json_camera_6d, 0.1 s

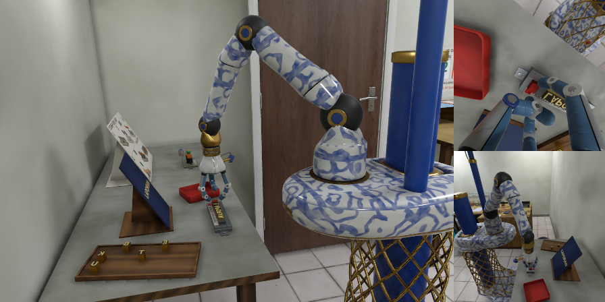R -44 156 1208, 5 97 25, 23 23 -95, 36, tips 0 28 103, 22 13 146, -22 12 146. Base. Camera 523, -5 -96 -27
{"arm": {"position": [-0.044, 0.156, 1.208], "rotation": [0.973, -0.104, 0.208, 0.227, 0.230, -0.946], "gripper": 0.036, "thumb": [0.000, 0.028, 0.103], "index": [0.022, 0.013, 0.146], "middle": [-0.022, 0.012, 0.146]}, "base": [0.000, 0.000, 0.000]}

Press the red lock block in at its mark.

{"arm": {"position": [-0.031, 0.151, 1.212], "rotation": [0.973, -0.104, 0.208, 0.227, 0.230, -0.946], "gripper": 0.036, "thumb": [0.000, 0.029, 0.102], "index": [0.022, 0.013, 0.147], "middle": [-0.022, 0.013, 0.147]}, "base": [0.000, 0.000, 0.000]}
